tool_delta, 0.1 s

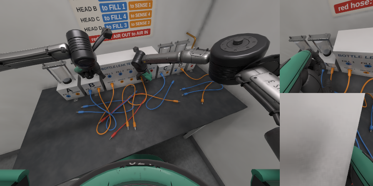R 8 461 486, -39 91 16, 90 33 30, 1, tips 18 35 105, 19 57 107, 7 46 62, -10 44 56, -22 41 51. L -193 301 351, 16 96 22, 82 0 -57, 14, tips 17 -27 107, 17 -67 108, 6 -44 74, -10 -40 66, -21 -39 59. Base. Head 0 47. Camera 1349, 0 78 63, 100 0 0

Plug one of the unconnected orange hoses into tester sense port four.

R508498502500500500499t504521486i505480485m500500500r500500500l501500500 L500499501500500500501t500501500i500500500m500500500r500500500l500500500 B500500500
